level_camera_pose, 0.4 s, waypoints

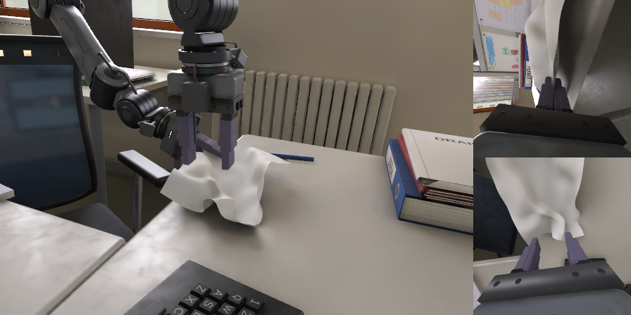R -28 191 489, 7 100 1, 95 -7 -30, 50. L -17 268 696, 88 34 -32, -32 94 12, 6. Base. Camera 291, 3 36 93, 100 -7 0
R493548372507600501595493470050 L496567424588534468468594512006 B500500500

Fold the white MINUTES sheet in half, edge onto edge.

R491548373505600500597495478050 L496567424588534468468594512000
